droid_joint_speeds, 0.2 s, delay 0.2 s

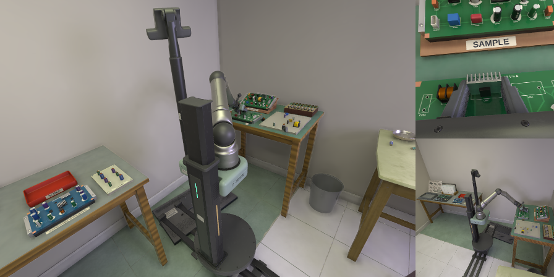R joints -44 53 -18 86 77 -19 136, 729 315 35, 84 -1 -54, -1 -100 0, 43. Torso joints 466. Base. Camera -602 -510 607, 63 61 -47, 66 -75 -8

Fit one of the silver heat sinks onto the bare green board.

[0.00, 0.01, 0.01, 0.00, -0.04, -0.01, 0.04, 0.70, 0.000, 0.000, 0.000, 0.00]
